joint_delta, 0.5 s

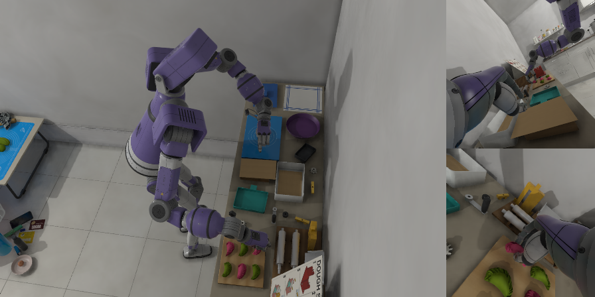R joints -13 30 44 104 53 -62 -18, 279 -524 53, 0 0 -100, 98 -20 0, 18, tips 15 30 124, 24 63 125, 6 63 125, -10 41 63. L joints 91 25 -116 77 6 46 61, 398 -76 126, -22 -60 -77, 9 77 -63, 4, tips 15 -33 124, 15 -61 126, 6 -44 75, -10 -40 66. Torso joints 496. Base. Camera 74 -1239 1631, 8 62 -78, 98 -19 -5

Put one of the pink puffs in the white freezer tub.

R537583445556556421479498t500501500i500500500m500499500r500500500 L497498500496500502499501t500500500i500500499m500500500r500500500 B500500500
